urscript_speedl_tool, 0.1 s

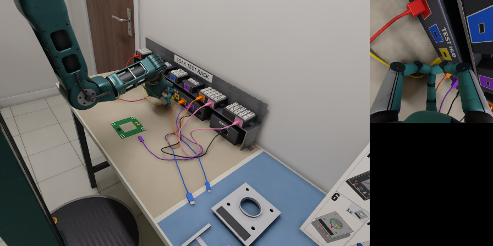R -24 524 860, 48 79 38, 85 -33 -40, 0, tips 0 -9 138, 6 3 136, -9 5 138. Base. Camera 554, 6 60 80, 100 -9 0

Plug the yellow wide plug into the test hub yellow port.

speedl(in_tool([0.027, 0.003, 0.031, -0.11, -0.06, 0.02]), a=5)
rq_move(255)
set_thumb([0.000, 0.000, 0.000])
set_index([0.000, 0.000, 0.000])
set_middle([0.000, 0.000, 0.000])
set_base([0.000, 0.000, 0.00])
